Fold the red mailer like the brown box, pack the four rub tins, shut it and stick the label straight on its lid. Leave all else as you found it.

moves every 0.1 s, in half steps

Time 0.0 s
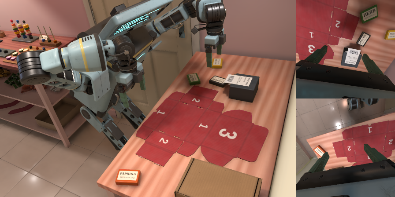C536 R463648457500600500552500585110e388592439 L553650513499600500551500586110e542609588

hold
R500494500 L500494500e508514498
R498480501e497474509 L498478501e518528490
R498462501499500498500e494454514 L498460501e518528484
R500448500e494444514 L498448501499500498500e511518480
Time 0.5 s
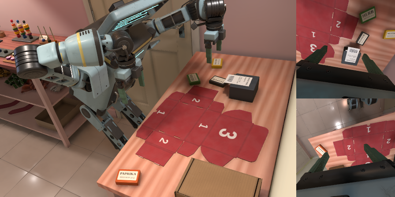C536 R463642457501600500552500585110e387587441 L552643514500600500551500586110e545613586

R500446500e498444513 L500446500e506510477
R500450500e500446513 L500450500500500500500e498498480
R500458500e501450510 L499460498e494482487
R502474499501500502500e503456503 L502476499e495474497
R502492499 L501496498501500502500
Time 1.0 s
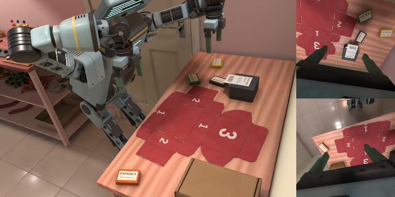C536 R463631457500600500552500585110e387573444 L553632514500600500551500586110e545611582

R502504499
hold
hold
hold
R491476463497512490460 L514516506500500500460e504502513
